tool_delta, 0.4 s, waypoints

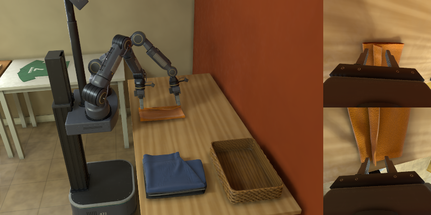R -162 1055 1824, 4 96 -28, 12 -28 -95, 44. L 88 1054 1863, 17 95 -26, 13 -28 -95, 50. Base. Camera 1111, -1 50 86, 100 3 0

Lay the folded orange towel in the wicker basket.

R505515470518500545507 L505515471514492547500 B500500500
